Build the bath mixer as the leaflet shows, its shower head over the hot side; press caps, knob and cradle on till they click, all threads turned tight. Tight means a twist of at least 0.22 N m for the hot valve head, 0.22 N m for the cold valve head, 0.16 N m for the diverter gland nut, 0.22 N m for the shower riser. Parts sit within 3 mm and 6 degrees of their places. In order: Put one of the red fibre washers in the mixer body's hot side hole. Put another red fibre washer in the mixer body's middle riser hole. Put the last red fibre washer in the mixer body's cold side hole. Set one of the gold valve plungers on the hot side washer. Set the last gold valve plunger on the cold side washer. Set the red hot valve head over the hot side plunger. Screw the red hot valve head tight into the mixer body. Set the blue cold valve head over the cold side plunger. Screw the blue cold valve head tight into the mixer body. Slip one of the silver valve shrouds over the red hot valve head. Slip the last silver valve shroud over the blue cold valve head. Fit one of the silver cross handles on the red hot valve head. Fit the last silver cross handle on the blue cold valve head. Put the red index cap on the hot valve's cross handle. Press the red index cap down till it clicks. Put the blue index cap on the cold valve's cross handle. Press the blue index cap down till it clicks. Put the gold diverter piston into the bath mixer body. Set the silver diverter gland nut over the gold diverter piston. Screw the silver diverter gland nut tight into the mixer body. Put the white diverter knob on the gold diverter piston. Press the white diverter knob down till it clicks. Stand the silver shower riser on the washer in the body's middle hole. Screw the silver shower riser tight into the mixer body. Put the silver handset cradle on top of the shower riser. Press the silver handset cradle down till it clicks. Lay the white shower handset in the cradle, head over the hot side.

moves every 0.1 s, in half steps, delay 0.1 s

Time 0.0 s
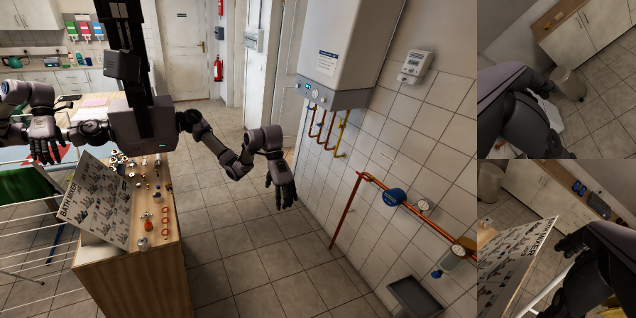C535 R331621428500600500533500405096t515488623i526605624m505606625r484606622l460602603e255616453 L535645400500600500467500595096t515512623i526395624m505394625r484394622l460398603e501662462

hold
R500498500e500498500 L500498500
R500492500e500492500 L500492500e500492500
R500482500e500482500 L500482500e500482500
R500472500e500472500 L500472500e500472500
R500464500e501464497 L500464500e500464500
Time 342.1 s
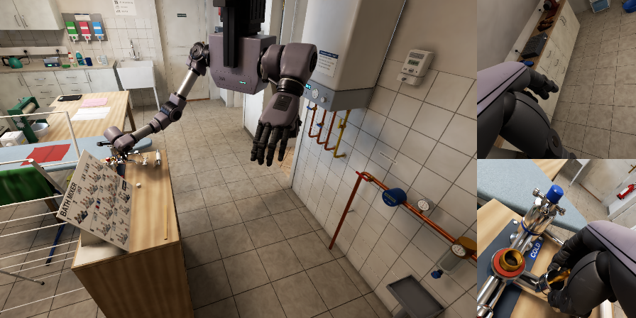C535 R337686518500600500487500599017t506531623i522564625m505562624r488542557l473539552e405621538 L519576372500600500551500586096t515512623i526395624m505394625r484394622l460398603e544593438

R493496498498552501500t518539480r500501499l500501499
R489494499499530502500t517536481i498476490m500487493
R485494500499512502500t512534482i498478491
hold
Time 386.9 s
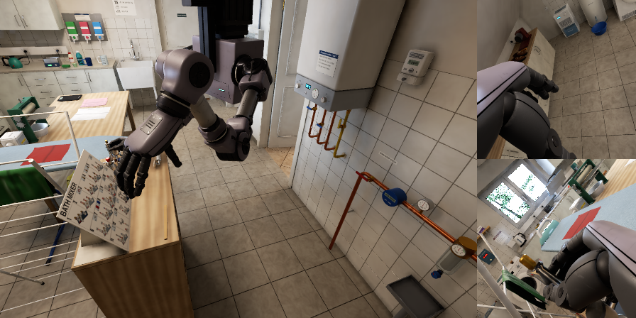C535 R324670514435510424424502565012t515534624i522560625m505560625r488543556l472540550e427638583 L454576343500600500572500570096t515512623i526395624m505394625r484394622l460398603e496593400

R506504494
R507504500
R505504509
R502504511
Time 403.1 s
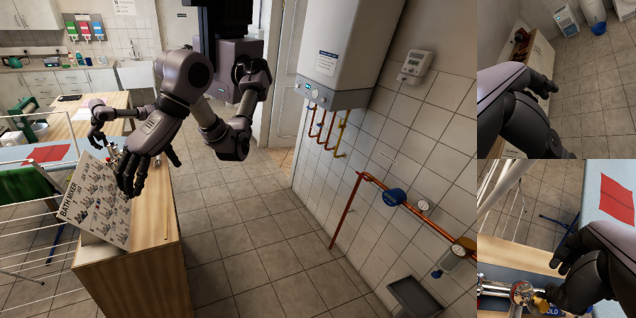C535 R316666515534594499406534502021t514537622i523572625m505572625r489540566l473538560e392629556 L454576343500600500572500570096t515512623i526395624m505394625r484394622l460398603e496593400

R522506494t498484502
R518504487t501482503
R515504482t504482503
R507502477t507486502
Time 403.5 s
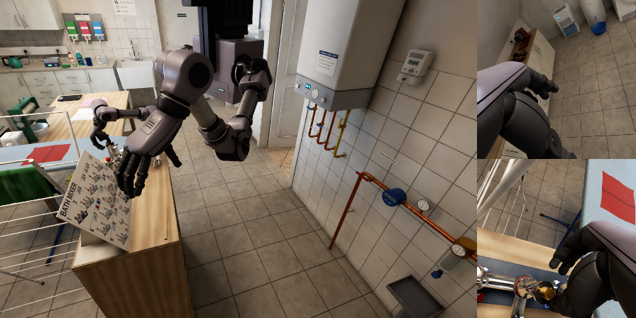C535 R319667514534594500406534501038t506520624i523572625m505572625r489540566l473538560e394630556 L454577343500600500572500570096t515512623i526395624m505394625r484394622l460398603e496593400

R498500478t509493501
R489498486t507500500
R488498491t505504500
R491500496t503506500
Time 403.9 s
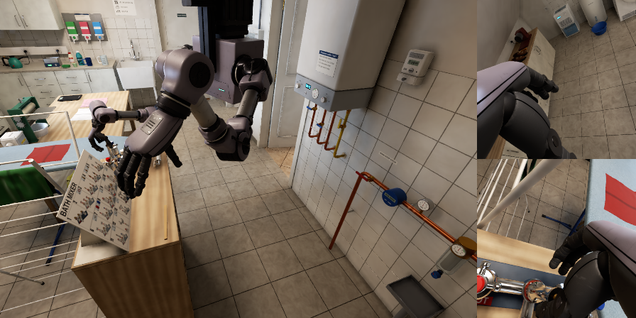C535 R318667511534594500406534501046t516511625i523572625m505572625r489540566l473538560e394630552 L455576343500600500572500570096t515512623i526395624m505394625r484394622l460398603e496593400

Rt502509500
Rt500510499
Rt499511499
Rt498511499
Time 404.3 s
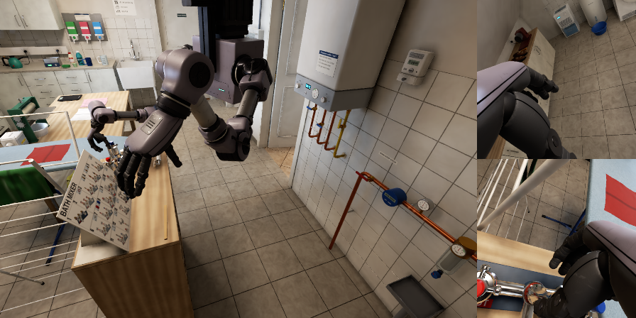C535 R318667510534594499406534501043t518514625i523572625m505572625r489540566l473538560e394630551 L455576343500600500572500570096t515512623i526395624m505394625r484394622l460398603e496593400

Rt497512499
Rt497512498
R493500504t496513498
R487500505t496513498
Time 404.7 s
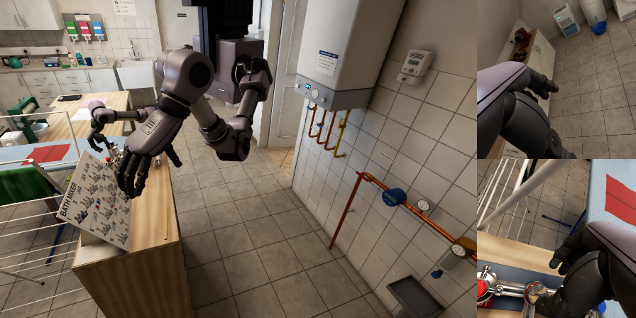C535 R318667510534594499406534502039t518518625i523572625m505572625r489540566l473538560e394630551 L455576342500600500572500570096t515512623i526395624m505394625r484394622l460398603e496593400

R483500510
R482500517t495512498
R486500524t493510498
R495502526t492504499
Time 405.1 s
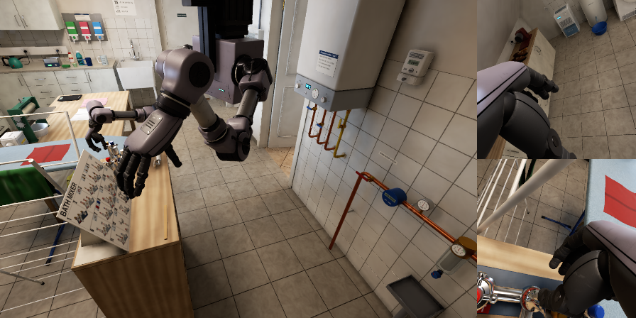C535 R314667511534594499406534502026t519531623i523572625m505572625r489540566l473538560e392628551 L454576342500600500572500570096t515512623i526395624m505394625r484394622l460398603e496593400

R504504523t492498500
R510504517t495494501
R514504512t497490502
R518502508t499489502
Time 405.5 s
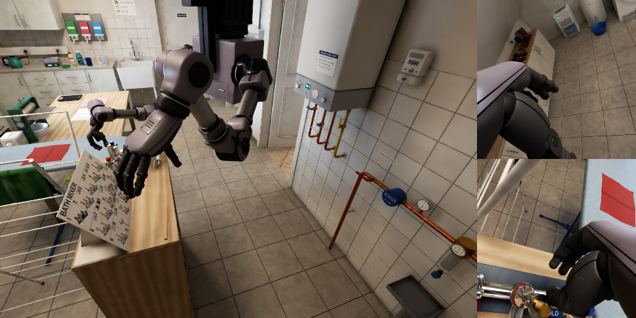C535 R315667515534594500406534502025t511532622i523572625m505572625r489540566l473538560e392629556 L454576343500600500572500570096t515512623i526395624m505394625r484394622l460398603e496593400

R520504502t501487502
R520504495t502485502
R518504487t504486502
R513502483t506489502
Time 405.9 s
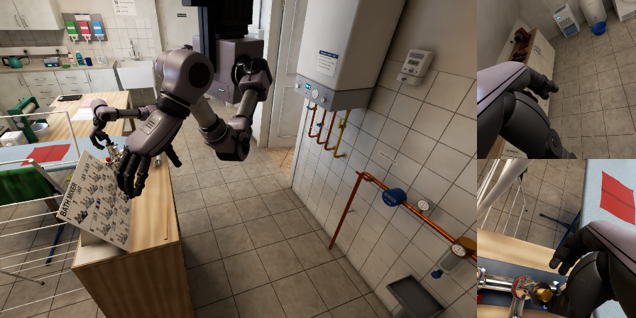C535 R318667516534594500406534502035t509522624i523572625m505572625r489540566l473538560e394630557 L454577343500600500572500570096t515512623i526395624m505394625r484394622l460398603e496593400

R507500480t508495501
R499500482t507500501
R494500485t505504500
R488500488t503506500
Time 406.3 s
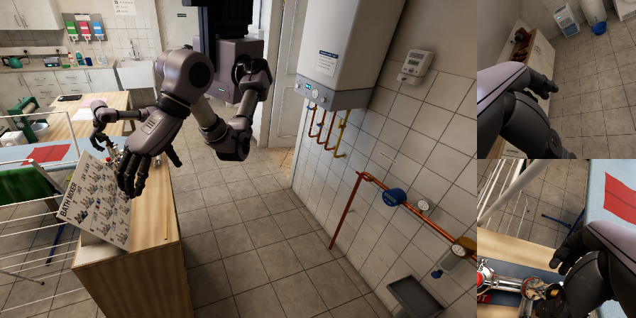C535 R319667512534594500406534501045t516512625i523572625m505572625r489540566l473538560e395630554 L455576343500600500572500570096t515512623i526395624m505394625r484394622l460398603e496593400

R486498492t501508499
R484498500t499509499
R482500506t498510499
R482498513t497511499
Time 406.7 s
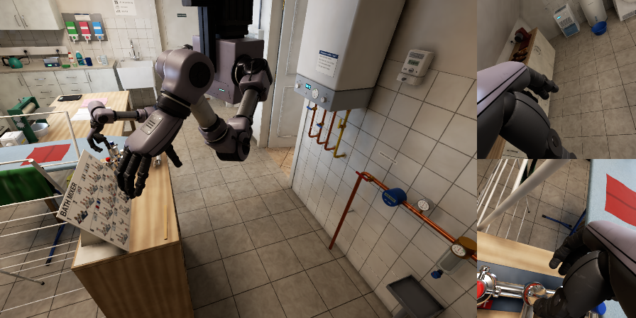C535 R317668510534594499406534501044t520514625i523572625m505572625r489540566l473538560e393629551 L455576342500600500572500570096t515512623i526395624m505394625r484394622l460398603e496593400

R485498518t495513499
R491500524t493513498
R497500527t492511498
R506504529t490505499
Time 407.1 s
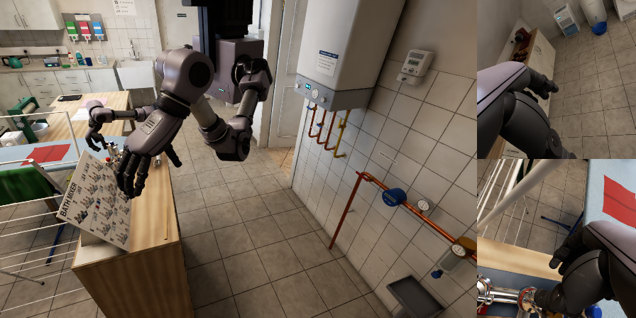C535 R314667512534594499406534502030t523527624i523572625m505572625r489540566l473538560e392628552 L454576342500600500572500570096t515512623i526395624m505394625r484394622l460398603e496593400

R516506523t488497500
R522506513t490492502
R523506503t493488502
R521506497t497485503
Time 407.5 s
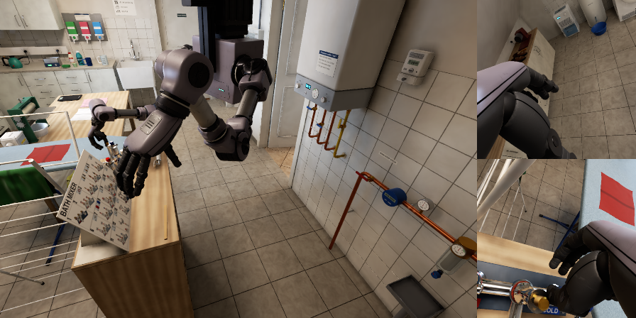C535 R317667516534594500406534502025t509532622i523572625m505572625r489540566l473538560e393629557 L454576343500600500572500570096t515512623i526395624m505394625r484394622l460398603e496593400

R517504490t500486502
R514502485t504488501
R508502482t506493501
R500500481t508497501
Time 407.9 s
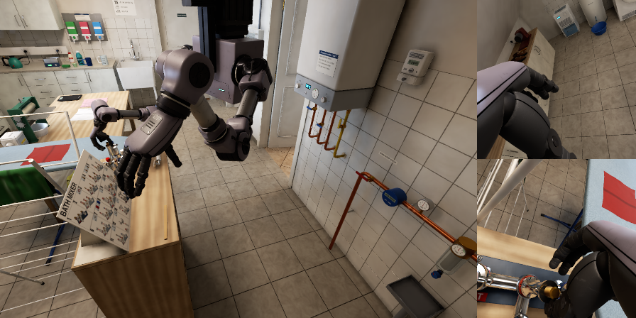C535 R320668513534594500406534501042t509515624i523572625m505572625r489540566l473538560e395630555 L455576343500600500572500570096t515512623i526395624m505394625r484394622l460398603e496593400

R493500483t507501501
R487498487t506505500
R484498493t504508500
R482498501t503510499
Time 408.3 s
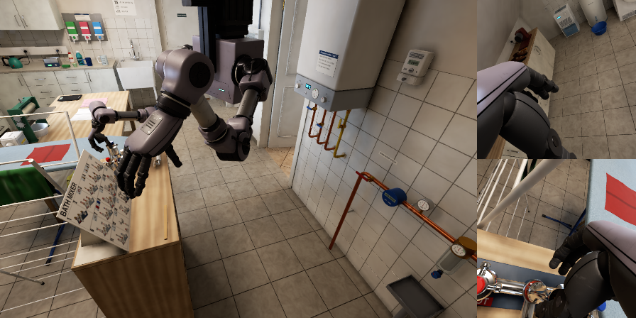C535 R318668510534594499406534501045t517512625i523572625m505572625r489540566l473538560e394630552 L455576343500600500572500570096t515512623i526395624m505394625r484394622l460398603e496593400

R482500506t501511499
R482498513t499514499
R485498518t496515498
R491500524t494515498
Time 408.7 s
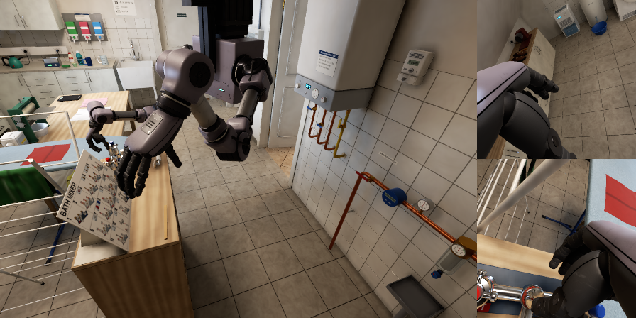C535 R316668510534594499406534502042t523515625i523572625m505572625r489540566l473538560e392629551 L455576342500600500572500570096t515512623i526395624m505394625r484394622l460398603e496593400

R497502527t493512498
R506504526t491505499
R515506521t489498500
R520506514t490492501
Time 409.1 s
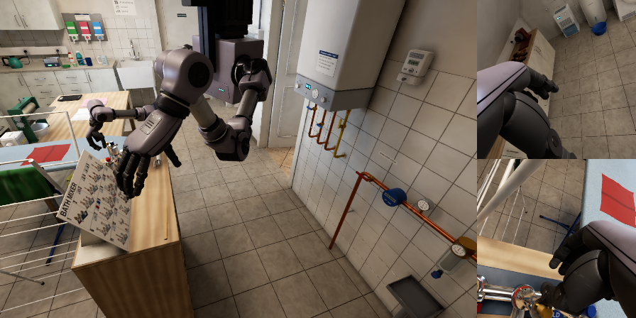C535 R314667514534594499406534502022t519535621i523572625m505572625r489540566l473538560e392628554 L454576343500600500572500570096t515512623i526395624m505394625r484394622l460398603e496593400

R522506506t491487502
R524506497t495485503
R520506491t499484503
R514504485t503486502
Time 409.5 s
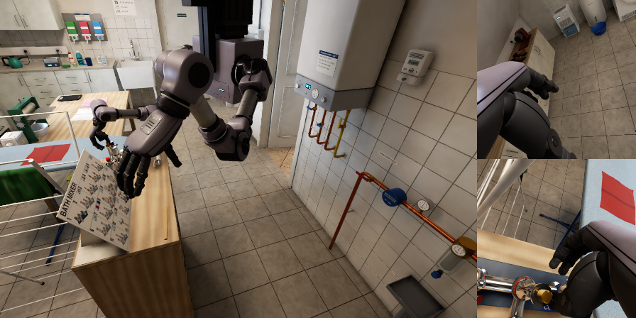C535 R318667516534594500406534502030t507527623i523572625m505572625r489540566l473538560e394630557 L454577343500600500572500570096t515512623i526395624m505394625r484394622l460398603e496593400

R509502483t506490502
Rt508495501
Rt507500501
Rt505504500
